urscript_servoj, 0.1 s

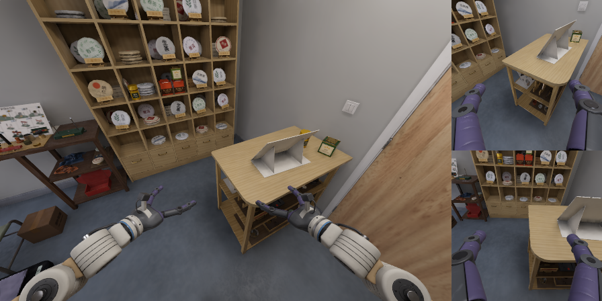R joints -11 31 -18 132 -11 -38 120, 417 -177 1183, 84 41 -34, 44 -90 0, 125, tips 0 -71 146, 0 71 147. L joints -7 38 -26 132 -2 -38 122, 416 178 1184, 84 -41 -34, -44 -90 0, 126, tips 0 73 146, 0 -73 147. Torso joints 752. Base. Head 0 38. Camera 98 0 1635, 79 0 -62, 0 -100 0
servoj([-0.1883, 0.5371, -0.3093, 2.2961, -0.1915, -0.6580, 2.0986]) # right
rq_move(2) # right
set_thumb([0.000, -0.071, 0.146]) # right
set_index([0.000, 0.071, 0.147]) # right
servoj([-0.1255, 0.6687, -0.4623, 2.3012, -0.0328, -0.6599, 2.1373]) # left
rq_move(0) # left
set_thumb([0.000, 0.073, 0.146]) # left
set_index([0.000, -0.073, 0.147]) # left
set_torso([0.752])
set_base([0.000, 0.000, 0.0000])
set_head([0.0009, 0.6616])

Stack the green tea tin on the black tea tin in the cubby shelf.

servoj([-0.1251, 0.6694, -0.4622, 2.3010, -0.0336, -0.6595, 2.1386]) # left
set_thumb([0.000, 0.072, 0.146]) # left
set_index([0.000, -0.072, 0.147]) # left
set_base([-0.024, -0.008, -0.0048])
